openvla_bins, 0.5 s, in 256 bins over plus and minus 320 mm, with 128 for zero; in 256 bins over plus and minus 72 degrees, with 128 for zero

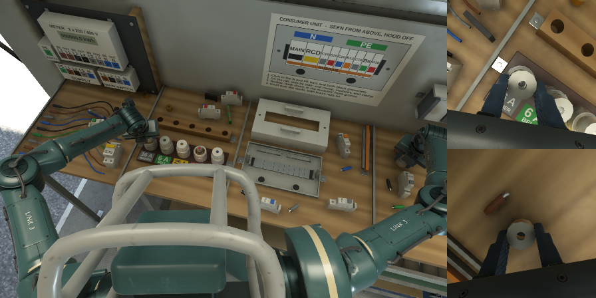R 629 41 1028, 15 37 92, 69 62 -36, 34. L -268 -44 1033, -4 18 98, 99 -12 6, 35. Base. Camera 943, -1 -51 -86

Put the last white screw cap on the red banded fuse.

127 112 100 128 127 126 0 128 128 128 126 125 120 116 128 128 128
